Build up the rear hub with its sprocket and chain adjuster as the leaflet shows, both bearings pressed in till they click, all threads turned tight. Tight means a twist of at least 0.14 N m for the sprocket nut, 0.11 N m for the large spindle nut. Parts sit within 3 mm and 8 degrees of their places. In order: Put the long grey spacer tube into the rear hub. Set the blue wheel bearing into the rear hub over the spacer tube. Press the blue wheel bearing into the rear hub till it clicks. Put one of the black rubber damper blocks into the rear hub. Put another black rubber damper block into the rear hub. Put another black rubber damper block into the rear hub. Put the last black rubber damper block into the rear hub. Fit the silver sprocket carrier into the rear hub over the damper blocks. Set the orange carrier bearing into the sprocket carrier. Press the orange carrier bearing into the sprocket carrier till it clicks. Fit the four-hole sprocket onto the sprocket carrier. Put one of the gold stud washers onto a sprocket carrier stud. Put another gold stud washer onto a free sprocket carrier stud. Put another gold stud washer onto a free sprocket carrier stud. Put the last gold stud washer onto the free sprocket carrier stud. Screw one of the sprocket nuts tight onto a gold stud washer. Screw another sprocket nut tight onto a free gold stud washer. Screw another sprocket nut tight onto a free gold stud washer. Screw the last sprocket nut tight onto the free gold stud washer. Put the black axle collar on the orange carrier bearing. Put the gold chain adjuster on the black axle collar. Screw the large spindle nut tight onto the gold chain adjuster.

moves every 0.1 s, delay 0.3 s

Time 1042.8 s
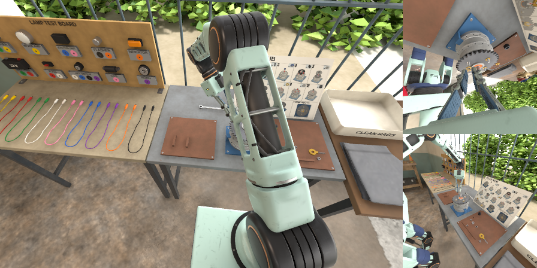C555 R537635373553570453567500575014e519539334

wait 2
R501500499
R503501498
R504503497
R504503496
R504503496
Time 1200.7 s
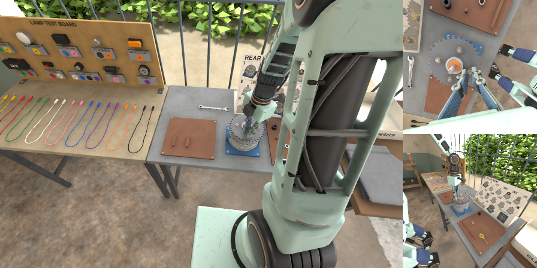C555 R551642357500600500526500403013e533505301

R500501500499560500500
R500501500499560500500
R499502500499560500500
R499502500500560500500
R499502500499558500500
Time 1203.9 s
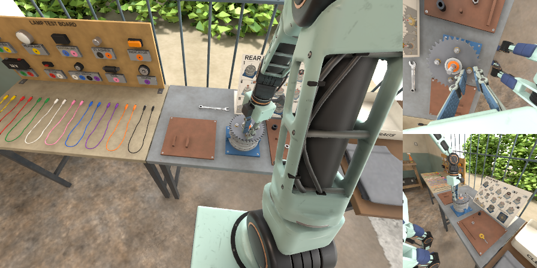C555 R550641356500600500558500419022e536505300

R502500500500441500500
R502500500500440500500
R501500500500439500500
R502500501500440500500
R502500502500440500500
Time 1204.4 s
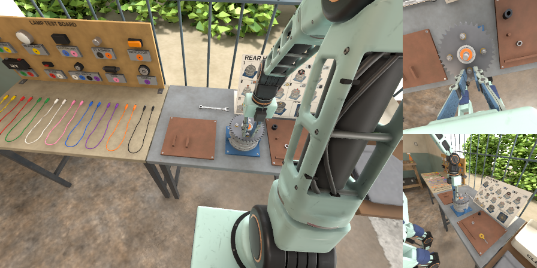C555 R551641356500600500599500517022e543504299

R501500502500440500500
R501500501500440500500
R501500501500440500500
R500500502500440500500
R500500502500440500500
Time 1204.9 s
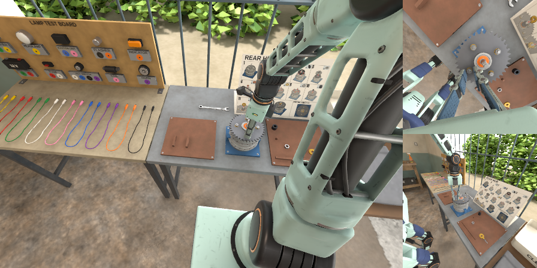C555 R552641356500600500528500596022e550505298

R500500501500440500500
R499501501500441500500
R499501501500440500500
R499501501500441500500
R499501501500456500500
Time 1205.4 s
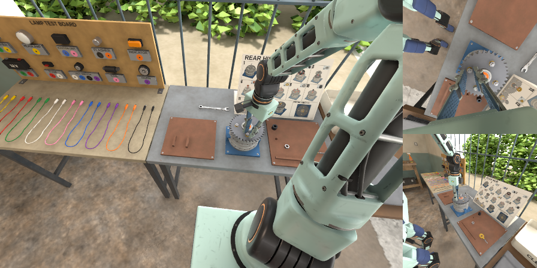C555 R551641357500600500425500566022e558506298

R499500500500480500500
R500500500
hold
R500500500500500501488
hold
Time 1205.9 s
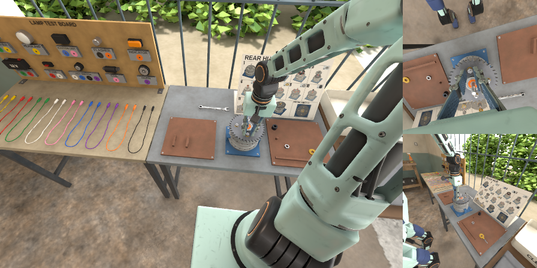C555 R551642358500600500400500510022e563507298

hold
hold
hold
R501500500500515500500
R501500500500538500500
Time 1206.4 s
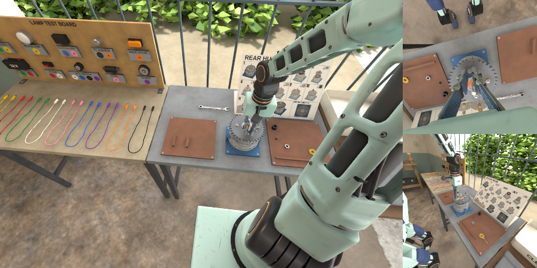C555 R551642358500600500400500509013e564508298

R501500499500551499500
R501500499500555499500
R501500499500556500500
R500500499500556500500
R500500499500556500500
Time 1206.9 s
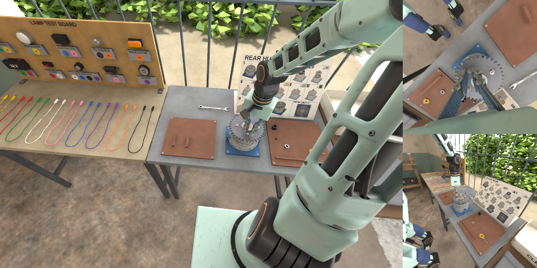C555 R551642357500600501421500561013e560507298

R499501499500556500500
R499501499500556500500
R499501499499555500500
R499501500499556500500
R499501500500556500500
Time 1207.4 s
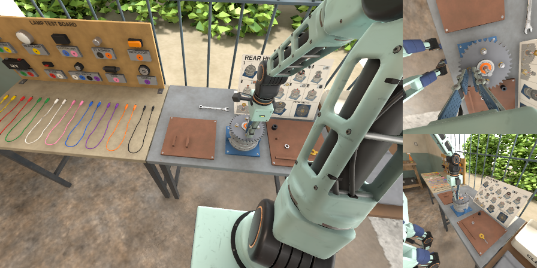C555 R552642357500600500514500599013e552505299

R498501500500556500500
R498501501500556500500
R498501501500556500500
R498501501500556500500
R498501502500556500500
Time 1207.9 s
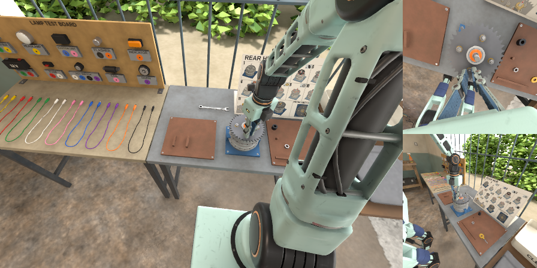C555 R551642356500600499593500538013e545505299

R498501502500556500500
R499501502500556500500
R499501502500556500500
R499501502500541500500e486502503
R500501501500518500500
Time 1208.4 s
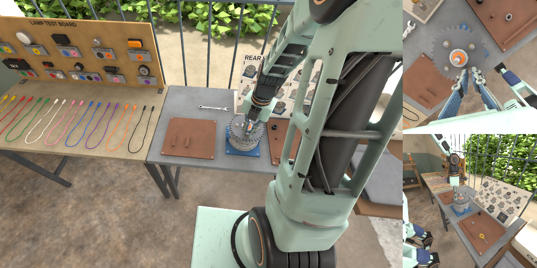C555 R550642356500600500572500430013e538505300

R500501501
R500501501500500500500
R500501501500500500505
hold
hold
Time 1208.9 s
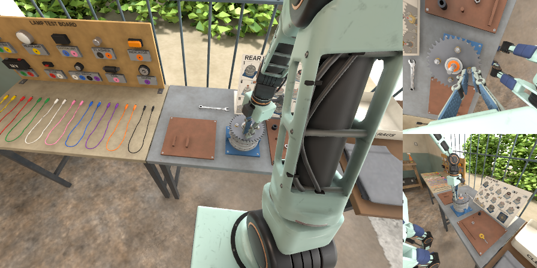C555 R550642357500600500541500409013e534505301

hold
R501501499500499500500
R501501499500485500500
R501501498500463500500
R501501498500448500500
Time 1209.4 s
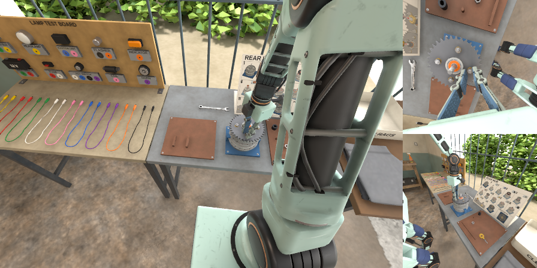C555 R550642357500600500541500409018e534505301

R502500498500444500500
R502500498501444500500
R502500499501444500500
R502499500500444500500
R502499500500445500500
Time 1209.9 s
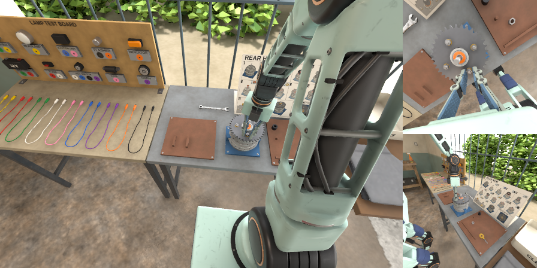C555 R551642356500600500596500474018e540505300

R502500500500444500500
R502500501500444500500
R502500502500458500500
R501500501500481500500
hold
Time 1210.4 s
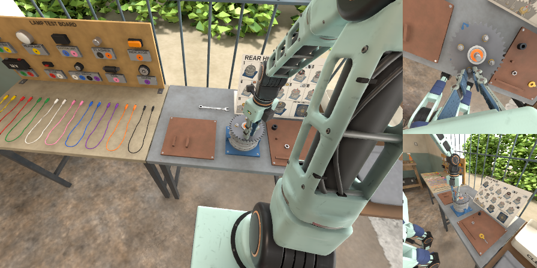C555 R552642356500600500571500571018e547505299

hold
R500500500500501500492
hold
hold
hold
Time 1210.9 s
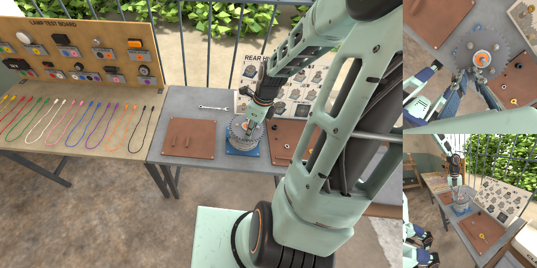C555 R552642356500600500558500581017e548505299

hold
R499500499500514500497
R498500499500537500497
R497500498500552500497
R497500499500556500497
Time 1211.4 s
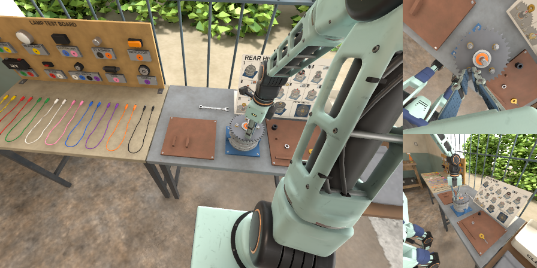C555 R552642356500600499560500580013e548505299

R497500499500556500497
R497501500500556500497
R497501501500556500497
R497501501500556500497
R497501502500556500497
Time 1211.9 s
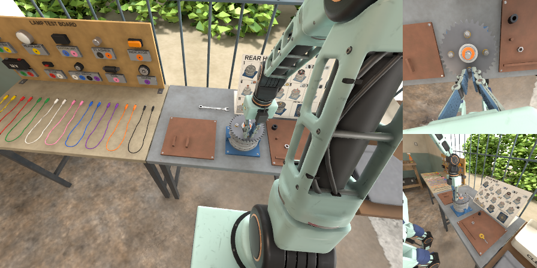C555 R551642355500600500600500497013e542504299

R498501502499556500497
R498501502499541501497
R499501501500519500505
hold
hold
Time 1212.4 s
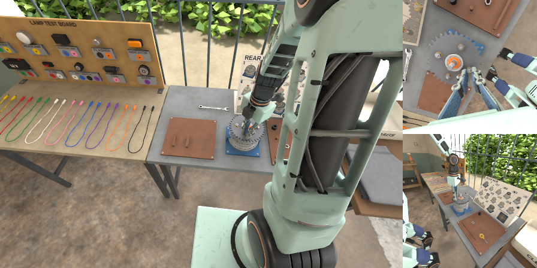C555 R550642356500600499545500411013e534505301

R500501500500500501510
R500501500500500501505
R500500500
R500499499500485500500
R501500498500463500500
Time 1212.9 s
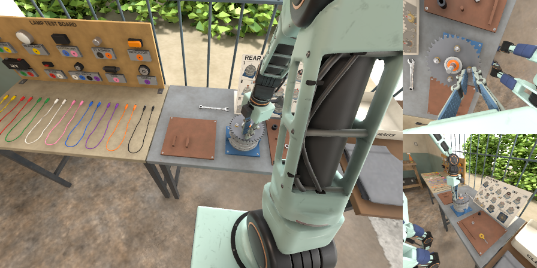C555 R550642356500600500541500409020e534505301

R502500498501448500500
R503500499501444500500
R503500499500444500500
R503500500500444500500
R503500500500444500500
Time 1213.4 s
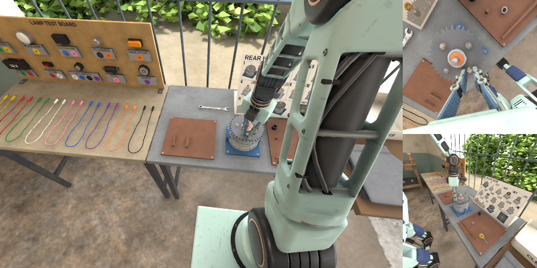C555 R550642355500600500589500454018e539505300

R503499500501444500500
R503500501501445500500
R503500502500445500500
R502500502500458500500
R501500501500481500500
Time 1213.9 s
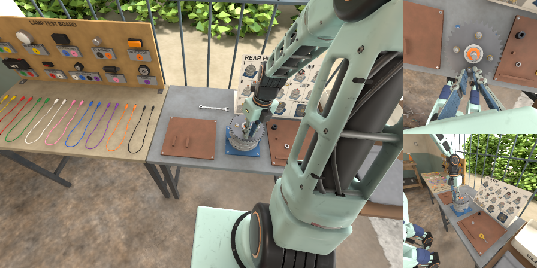C555 R552642355500600500584500554018e546505299

hold
R499500500500500500500
R500500500500500500492
hold
hold
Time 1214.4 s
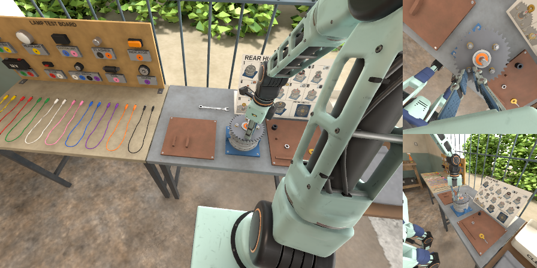C555 R552642356500600500558500581018e549505299

hold
hold
R499500500500515500497
R498500499500537500497
R498500499500552500497
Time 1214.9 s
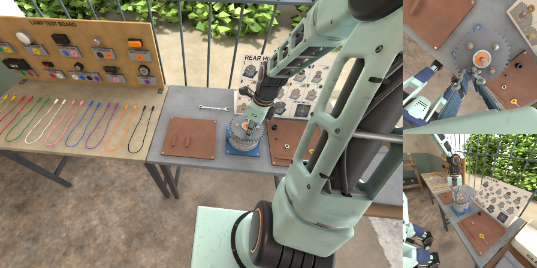C555 R552642356500600500558500581013e549505299

R497500499500556500505
R497500500500556500500
R497500500500556500500
R497500501500556500500
R497500502500556500500
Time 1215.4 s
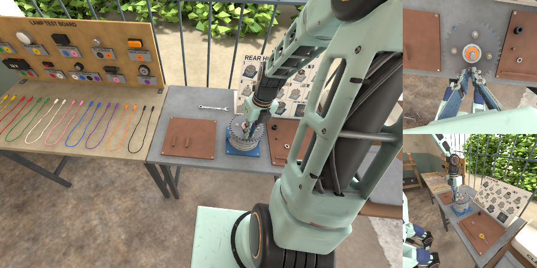C555 R551642355500600500598500517013e544505299

R497500502500556500500
R498500502500555500500
R499500502500542501500
R499500501500519501500
hold
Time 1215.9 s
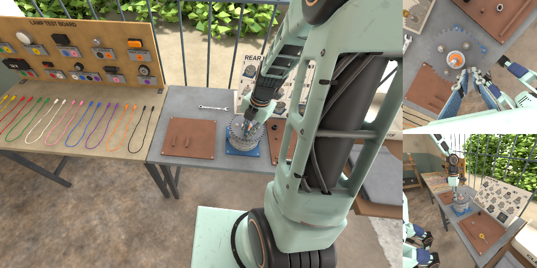C555 R550642356500600500564500423013e537505300

R500500500500500500500
R500500500500500500510
R500500500500500500505
hold
hold
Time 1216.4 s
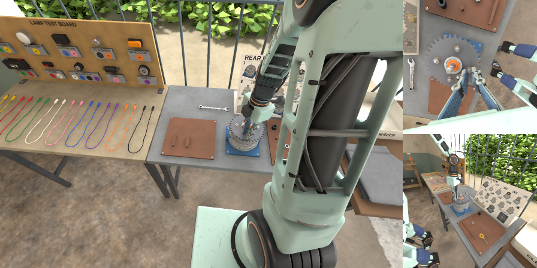C555 R550642356500600500541500409013e535505301

hold
R500500499500485500500
R501500498500463500500
R503500498500448500500
R503500499500444500500
R503500499500444500500
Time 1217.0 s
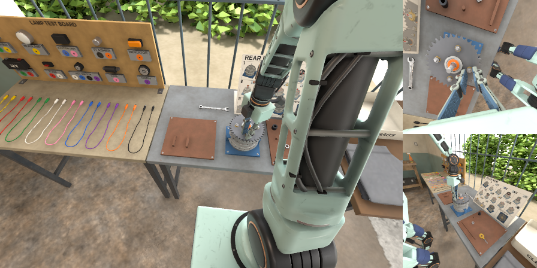C555 R550642356500600500555500417018e537505300

R503499499501444500500
R503500500501444500500
R503500501500444500500
R503500501500444500500
R503500501500444500500
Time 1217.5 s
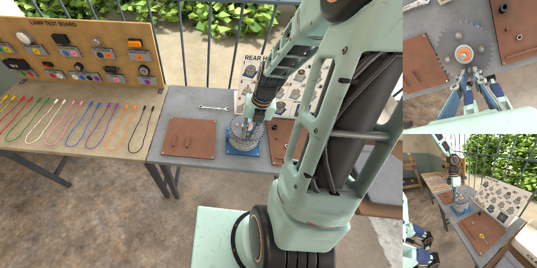C555 R551642355500600500600500495018e542504299

R502500501500458500500
R500500501500481500500
hold
R500500500
R501500500500501500492
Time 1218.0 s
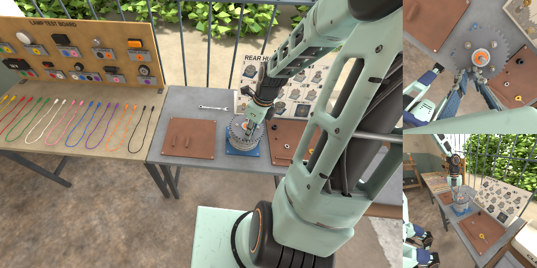C555 R552642356500600500559500581018e549505299

hold
R500500500
hold
hold
R499500500500514500497
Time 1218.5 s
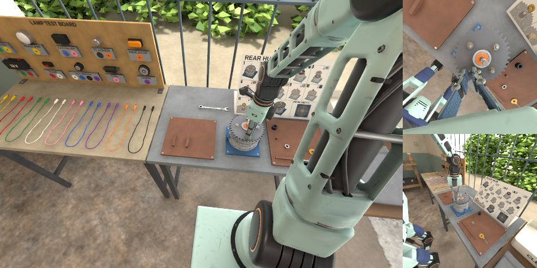C555 R552642356500600500558500581013e549505299

R499500499500537500497
R498500499500552500497
R497500500500555500505
R497500500500556500500
R497500501500557500500
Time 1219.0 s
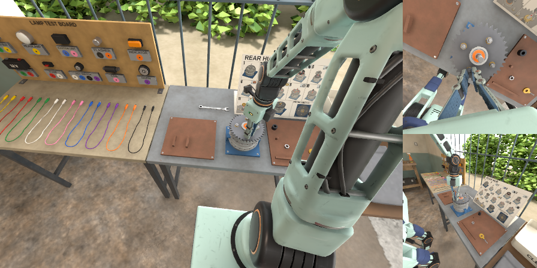C555 R552642355500600500588500547013e546505299

R497500502500556500500e483501503
R497500502500556500500
R498500503500556500500
R498500503500555500500
R499500502500542500500
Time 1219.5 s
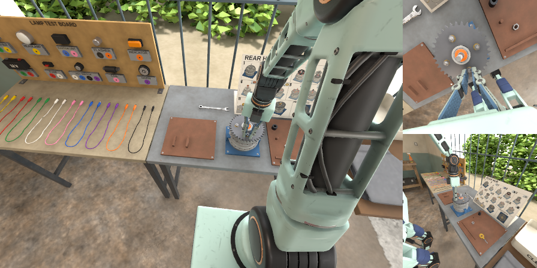C555 R550642355500600500585500447013e538505300

R499500501500520500500
R500500501
hold
R500500500500499500510
R500500500500500500505
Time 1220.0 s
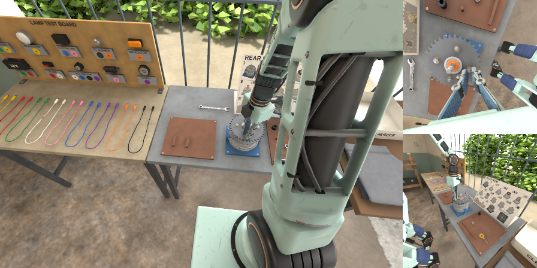C555 R550642356500600500541500409013e534505301

hold
hold
R500501500500499500500
R501500499500485500500
R501500498500463500500
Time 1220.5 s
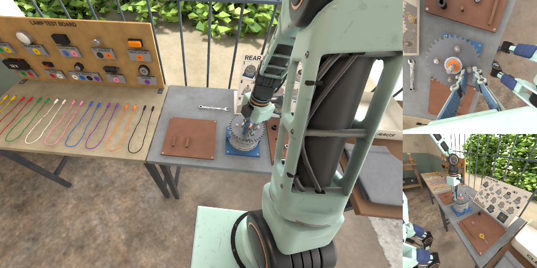C555 R550642356500600500541500409018e534505301

R502500498500448500500
R503500498500444500500
R503499499500444500500
R503499500500444500500
R503500500500444500500
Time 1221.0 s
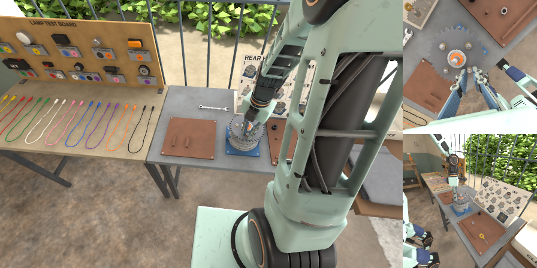C555 R550643355500600500589500454018e539505300

R503500500500444500500
R503500501500445500500
R502500502500444500500
R501500502500459500500
R501500501500482500500
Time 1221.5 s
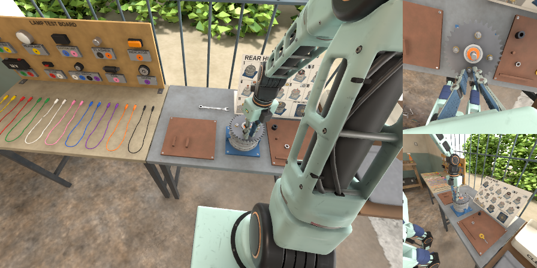C555 R552642356500600500584500554018e546505299

hold
R500500500500500500500
R500500500500500500491
hold
hold
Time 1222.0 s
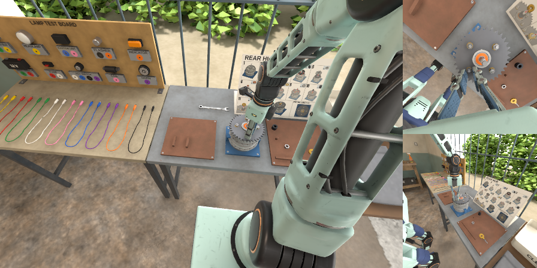C555 R552643356500600500558500581018e548505299

hold
hold
R500500500500500500495
hold
R499500499500514500500
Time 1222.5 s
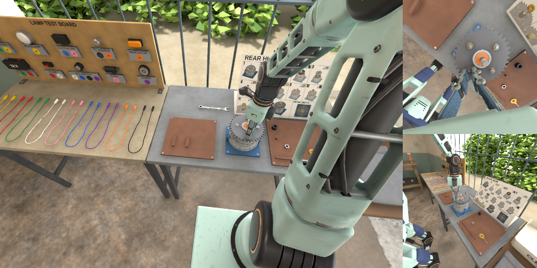C555 R552643356500600500558500581013e548505299

R498500499500536500500
R498500498500551500500
R497500499500554500500
R497500499500555500500
R497500500500555500500
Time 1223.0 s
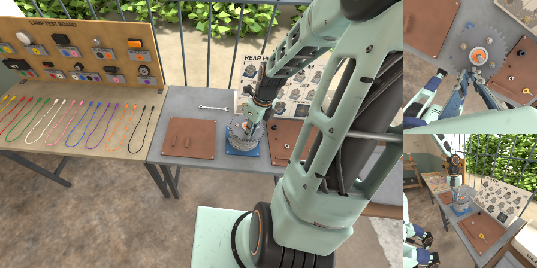C555 R552643355500600500588500548012e545505299

R497501501500555500500
R497501501500554500500
R498501501500544500500
R498501501500529500500
R499501501500519500500
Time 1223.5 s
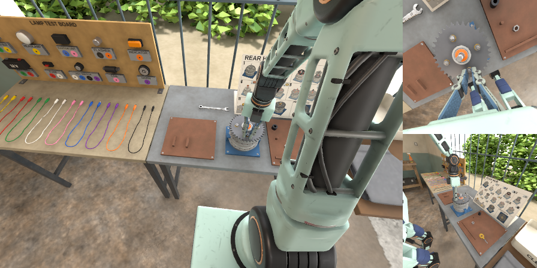C555 R550643355500600500591500459012e540505300

R499501501500516501500
R499501501500516500500
R499501501500515500500
R499501501500515500500
R499501501500516500500
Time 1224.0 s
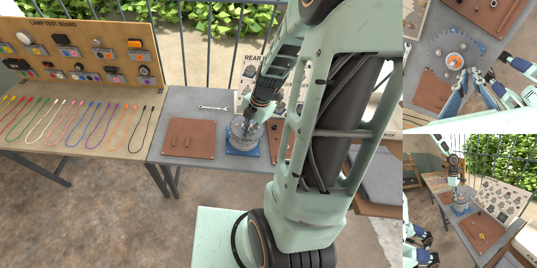C555 R550643356500600500559500419012e536505301

R499501501500516500500
R499501501500516501500
R500501501500513501500
R500501500500509500500
R500501500500507500500
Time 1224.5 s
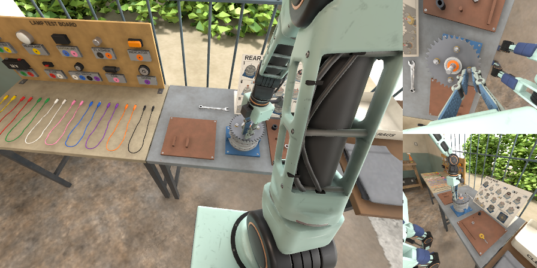C555 R550643356500600500533500406012e534505301

R500500500500497500500
hold
hold
hold
hold
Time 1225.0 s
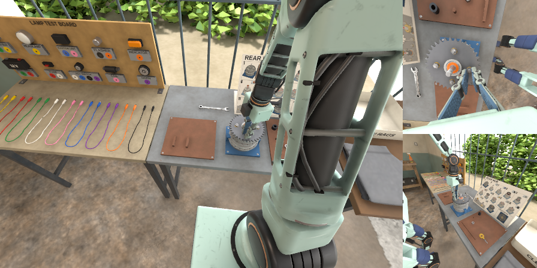C555 R550643356500600500529500404012e533505301

R500500500500500500510
R500500500500500500503
hold
hold
hold
hold
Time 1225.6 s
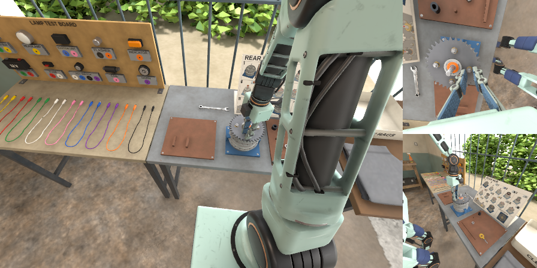C555 R550642356500600500529500404015e534505301

hold
R500487500500499500500
R501473501500498500525
R504457502500496500500
R510448506500493500500
R525455515500491500500
R540471525499489500500
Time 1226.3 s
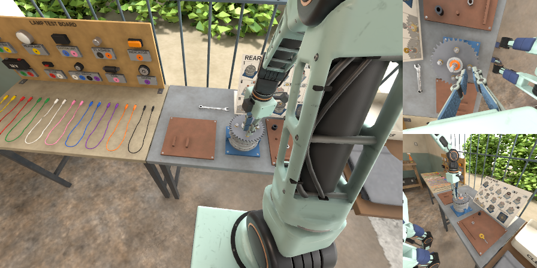C555 R550632357500600500532500405026e535502293

R548498531499488500500
R549523532500487500500
R547539530500487500500
R545546528500487500500
R541550525501487500500
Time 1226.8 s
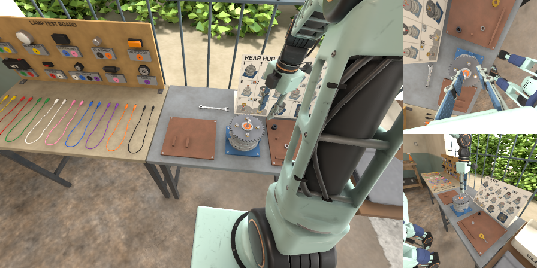C555 R567621368500600500549500413041e539503296

R537552523502488499500
R532551520502490499500
R526548517501492500500
R518539511501494500500
R510528506
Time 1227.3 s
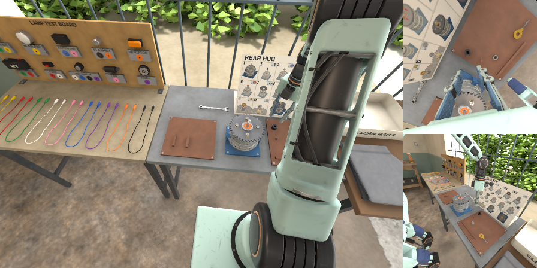C555 R591648382500600499569500427041e555524323

R503514503501498499500
hold
hold
hold
hold
